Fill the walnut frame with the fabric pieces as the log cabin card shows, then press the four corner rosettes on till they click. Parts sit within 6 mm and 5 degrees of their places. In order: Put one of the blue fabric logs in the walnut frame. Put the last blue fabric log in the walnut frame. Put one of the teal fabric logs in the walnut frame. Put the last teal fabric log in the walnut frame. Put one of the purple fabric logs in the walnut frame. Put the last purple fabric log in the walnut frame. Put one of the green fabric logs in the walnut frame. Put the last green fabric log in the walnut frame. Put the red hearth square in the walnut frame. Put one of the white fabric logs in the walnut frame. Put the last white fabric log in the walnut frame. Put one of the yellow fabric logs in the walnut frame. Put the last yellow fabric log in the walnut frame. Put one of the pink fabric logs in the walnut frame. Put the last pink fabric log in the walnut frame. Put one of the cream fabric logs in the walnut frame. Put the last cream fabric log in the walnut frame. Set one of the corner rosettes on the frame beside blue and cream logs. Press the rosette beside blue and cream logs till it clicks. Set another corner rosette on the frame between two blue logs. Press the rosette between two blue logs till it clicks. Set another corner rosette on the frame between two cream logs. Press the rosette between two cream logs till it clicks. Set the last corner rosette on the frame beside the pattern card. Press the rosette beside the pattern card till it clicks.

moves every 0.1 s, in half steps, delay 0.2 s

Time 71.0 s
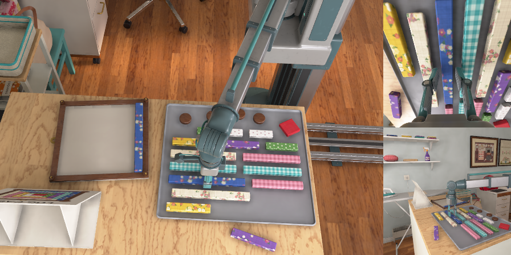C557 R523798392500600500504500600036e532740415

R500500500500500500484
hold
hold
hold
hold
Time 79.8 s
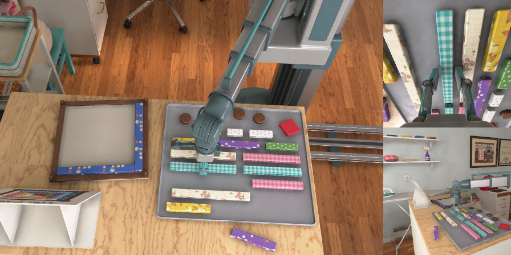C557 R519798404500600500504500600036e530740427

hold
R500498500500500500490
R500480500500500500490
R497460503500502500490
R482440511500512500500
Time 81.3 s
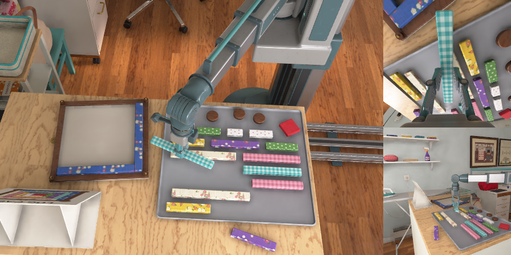C557 R500788413500600500546500589026e513731434

R425506535500550500500
R425506535500548500500
R425506535500548500500
R425506535500550500500
R425506535500550500500
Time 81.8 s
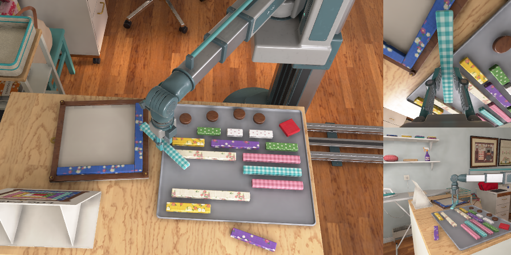C557 R485789420500600500574500568026e500732440

R424506536500550500500
R427506536501548501500
R425506538501550501500
R428504535501548501500
R432504533500544500500
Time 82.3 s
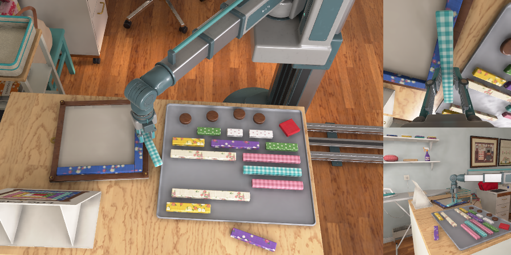C557 R470790427501600500592499539026e487733446

R442504525500538500500
R458504519499528501500
R474502511500518503500
hold
R494500503
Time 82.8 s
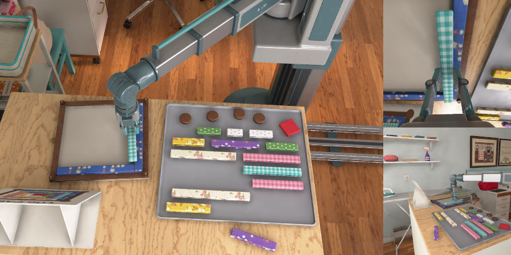C557 R458791433501600500599499510026e475734450

hold
hold
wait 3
R501512499
R504524498
R507532495
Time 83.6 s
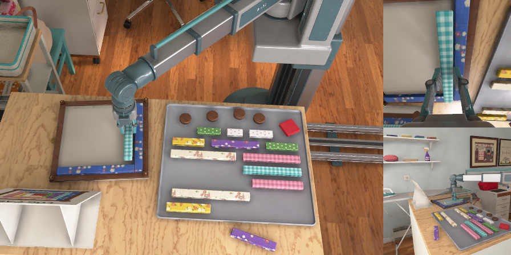C557 R456791434499600500600501506026e474734451

R508530494
R505522494
R504514496
R501508499
hold
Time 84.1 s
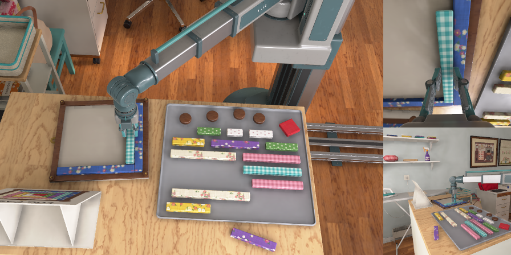C557 R457796433499600500600500506026e475738450

hold
hold
R501502501501500499510
hold
hold
R500500500
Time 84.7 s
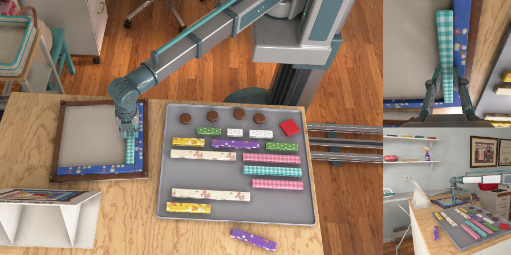C557 R457797433500600500600500506026e475739450

hold
hold
R501490499
R507472498500498500500
R529458491500490500500
R564454483500478500500
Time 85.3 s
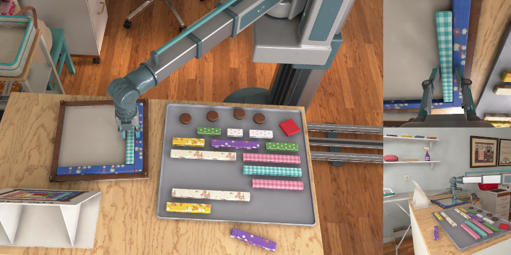C557 R457797433500600501600500506036e475739450

R599464474500466500500
R623478469500458500500
R633492467500452500500
R637500465499452499500
R638504464499450499500
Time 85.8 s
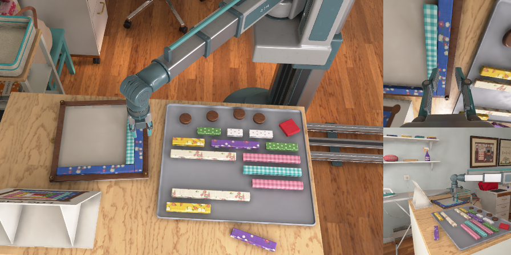C557 R468790430500600501598500518036e487733447

R640506465499452499500
R640506465500450500500
R640504465500452500500
R638504464501452499500
R638504464500452497500
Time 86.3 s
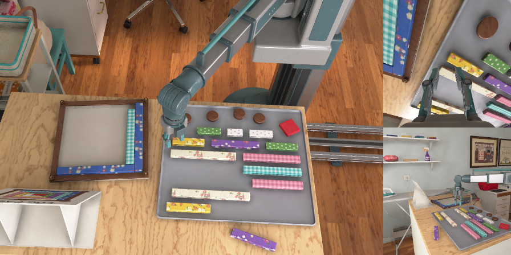C557 R495790423500600500587500550036e512733443

R640506465500450497500
R640506465499450499500
R640506465499450499500
R640504465500452500500
R637504465500452500500
